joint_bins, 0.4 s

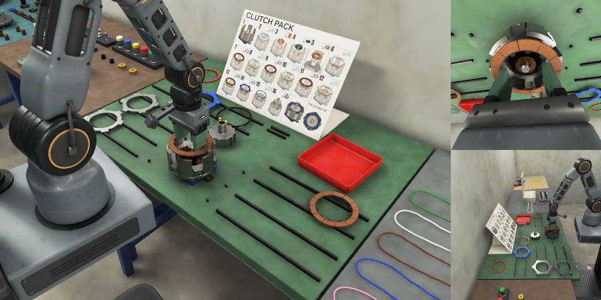R joints -8 19 133 0 27 0, 382 44 106, 1 0 -100, -13 99 0, 56. Torso joints 577. Base. Camera -63 -631 703, 50 60 -62, 76 -64 -1

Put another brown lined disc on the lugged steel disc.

128 134 128 128 123 128 167 128 128 128 128
